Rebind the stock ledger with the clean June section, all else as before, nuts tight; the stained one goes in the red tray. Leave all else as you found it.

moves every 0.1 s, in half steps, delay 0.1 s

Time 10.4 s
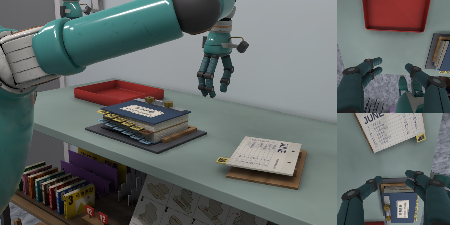C516 R531557513500600500435500424050t500466646i512533647m488533647e510504442 L418542612501600500574499433050t500534645i512467647m488467647e344494605

R501500498
hold
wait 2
L514504489500512500500
L531510477500526500500
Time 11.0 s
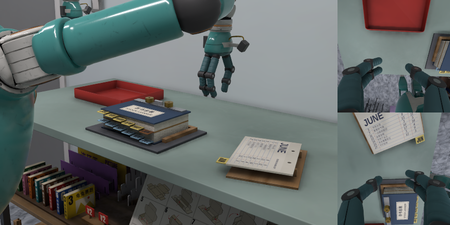C516 R531557513500600500435500424050t500466646i512533647m488533647e510504442 L418542612501600500574499433050t500534645i512467647m488467647e345494605

L552516461500544500500
L569520449500558500500
L580522441500566500500
L582524437500568500500e586508488
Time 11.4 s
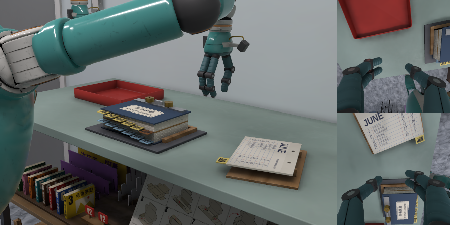C516 R531557513500600500435500424050t500466646i512533647m488533647e510504442 L430545603501600500546500411050t500534645i512467647m488467647e358496605

L583526438500570500500e584508483
L583524438500570500500e588514479
L584524437500572500500e589516472
L583528436500572500500e586520469
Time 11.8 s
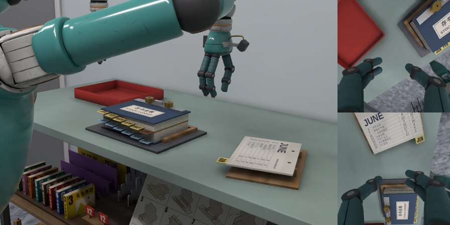C516 R531557513500600500435500424050t500466646i512533647m488533647e510504442 L448551589500600500496500400050t500534645i512467647m488467647e377499600

L583524438499570497500e586520462
L583524438498570499500
L582524437500570500500
L582524437501570498500
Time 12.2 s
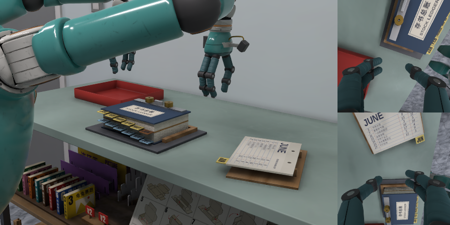C516 R531557513500600500435500424050t500466646i512533647m488533647e510504442 L466556576499600499446499416050t500534645i512467647m488467647e396504591

L578526440501568498500
L570528447500560500500
L549530464500542500500
L524530483501522498500
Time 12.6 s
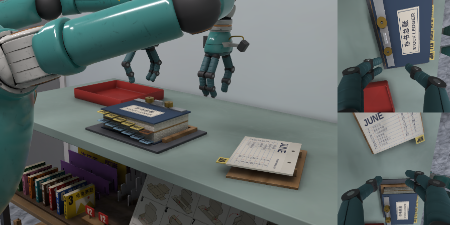C516 R531557513500600500435500424050t500466646i512533647m488533647e510504442 L482562564499600500414499449050t500534645i512467647m488467647e410510578

L507518495501508498500
hold
hold
hold
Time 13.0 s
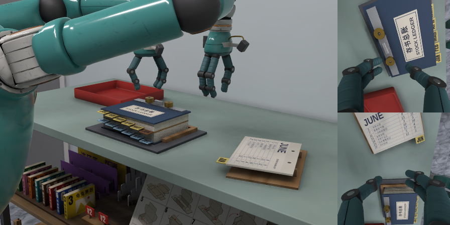C516 R531557513500600500435500424050t500466646i512533647m488533647e510504442 L484565563500600500411500454050t500534645i512467647m488467647e411511577

hold
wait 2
L502512505t500492500i500505500m500505500
L504526511t500490500
L502540514t500495500i500506500m500506500
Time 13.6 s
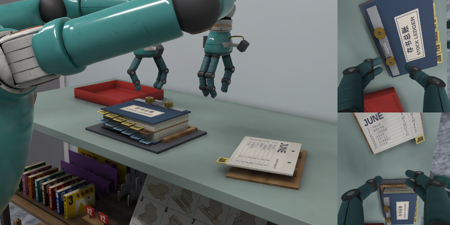C516 R531557513500600500435500424050t500466646i512533647m488533647e510504442 L484568564500600500411500454041t500528645i512470647m488470647e411512578

L502544514t500496500i500506500m500506500
L500540509i500506500m500506500
L501530503t500492498i500505498m500505498
L500516500t500499500i500502500m500502500
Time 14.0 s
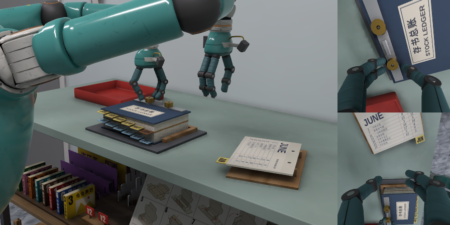C516 R531557513500600500435500424050t500466646i512533647m488533647e510504442 L484576566500600500411500454030t500523645i512476647m488476647e411517579

hold
hold
L500504500
L500508500
hold
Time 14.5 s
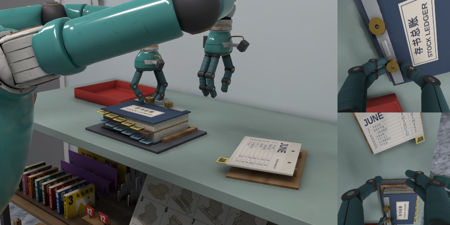C516 R531557513500600500435500424050t500466646i512533647m488533647e510504442 L484577566500600500411500454030t500524645i512477647m488477647e411517579

L500504500
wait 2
Lt500496500m500505500
Lt500495500m500506500
Lm500506500
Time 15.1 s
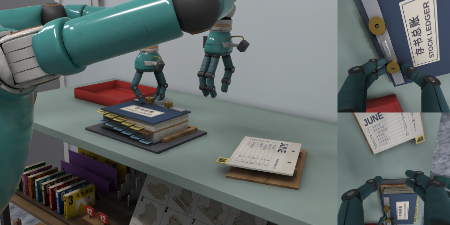C516 R531557513500600500435500424050t500466646i512533647m488533647e510504442 L485577566500600500411500454027t500522645i512477647m488479647e411518579

Lt500495500m500501500
Lt500499500i500501500m500502499
Lt500495498i500505499m500506498
L500502500499494502500
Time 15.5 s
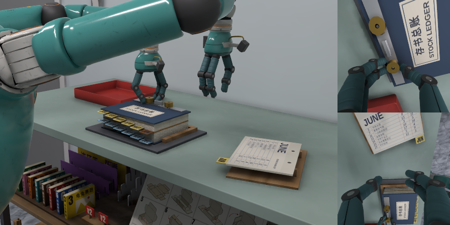C516 R531557513500600500435500424050t500466646i512533647m488533647e510504442 L484577566500600500411500454024t500519646i512477647m488480647e411517579

L501502498500464500500t500495498i500506499m500507498
L501502498500430500500i500504499
L500500500500414500500
L503500499500410500500t500494498m500504499e500490496
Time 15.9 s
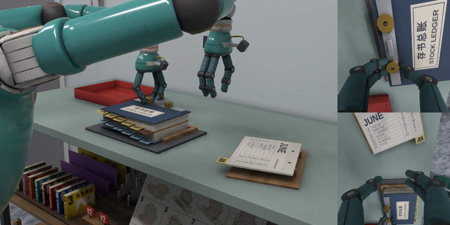C516 R531557513500600500435500424050t500466646i512533647m488533647e510504442 L484577566500600500432500427019t500518645i512481646m488483646e411517579

L504500497501410498500
L504502497501410498500
L500504500500408500500t500493498i500503499m500508498
L497504501499414502500t500492497i500504499m500512497
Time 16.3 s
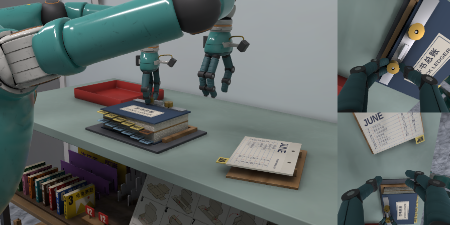C516 R531557513500600500435500424050t500466646i512533647m488533647e510504442 L486577565501600500490500401022t500519645i512482646m488476648e411515578

L495506502499444502500t500490497i500504499m500516496
L497508501499474502500t500486495m500522494
hold
Lt500482494i500504499m500526494
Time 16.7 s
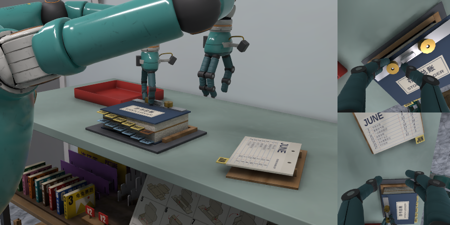C516 R531557513500600500435500424050t500466646i512533647m488533647e510504442 L485576565500600500518500402032t500524647i512484645m488467649e412515577

hold
L496506503500494500500t500487496i500501500m500521495
L496502503500498500500t500496498i500495501m500513497
L496490503497498501500t500502499i500491501m500507497
L497478501497504501500t500503499i500490501
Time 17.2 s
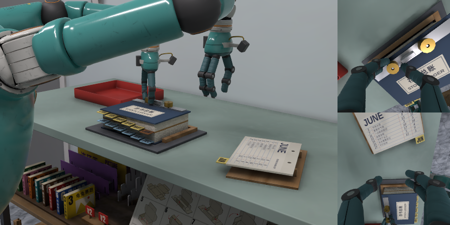C516 R531557513500600500435500424050t500466646i512533647m488533647e510504442 L485576565500600500516500401032t500524646i512482646m488468649e411515578

L498478499500542500500t500503499i500494501m500507497
L498490499500586500500m500503499
L499500502499610502500t500501500i500499500
L498502504499614502500m500499500
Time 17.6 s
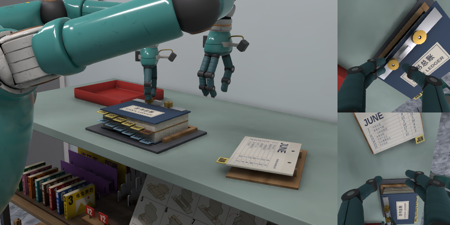C516 R531557513500600500435500424050t500466646i512533647m488533647e510504442 L485573565500600500474500404036t500527645i512474647m488475646e411515578

L499500502500614500500
L497500501500606500500
L498500499500568500500
hold
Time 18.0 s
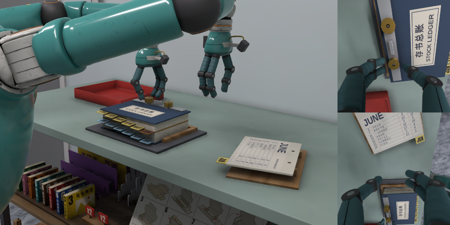C516 R531557513500600500435500424050t500466646i512533647m488533647e510504442 L484573566500600500413500450036t500528645i512474647m488474646e411516579

L502502501499504502500
hold
L500500500
hold
